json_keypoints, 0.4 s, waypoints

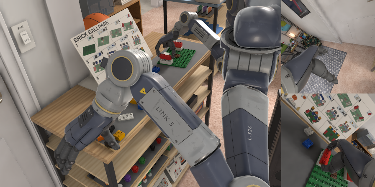R 416 -463 61, 1 0 -100, 99 -17 1, 58, tips 16 10 124, 24 83 125, 6 83 125, -10 43 56, -22 42 51. L 402 411 296, 0 0 -100, -82 -57 0, 96, tips 15 12 123, 21 -106 124, 4 -106 125, -13 -107 122, -28 -104 102. Base. Camera 144 747 755, 27 -75 -60, -96 -28 -9
{"right": {"points": [414.9, -462.5, 180.8, 377.2, -456.3, 60.6, 454.0, -469.3, 61.1], "thumb": [16.0, 10.1, 124.3], "index": [23.6, 83.3, 125.1], "middle": [5.6, 82.9, 125.0], "ring": [-10.1, 42.7, 55.9], "little": [-22.0, 41.7, 50.6]}, "left": {"points": [401.3, 410.8, 415.9, 353.8, 377.9, 295.8, 449.5, 443.5, 296.1], "thumb": [15.1, 12.0, 123.1], "index": [21.1, -105.7, 124.2], "middle": [4.0, -106.2, 125.3], "ring": [-12.5, -106.9, 121.5], "little": [-28.1, -104.4, 102.2]}, "base": [0.0, 0.0, 0.000]}

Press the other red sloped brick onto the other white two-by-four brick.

{"right": {"points": [414.3, -460.2, 180.8, 383.5, -455.0, 60.6, 446.6, -466.8, 61.1], "thumb": [17.9, 37.3, 120.3], "index": [22.7, 70.1, 124.0], "middle": [6.1, 70.5, 122.9], "ring": [-9.6, 41.5, 57.0], "little": [-21.4, 41.8, 51.3]}, "left": {"points": [401.0, 410.7, 416.2, 353.5, 377.8, 296.1, 449.2, 443.4, 296.4]}, "base": [-0.3, -0.2, 0.000]}
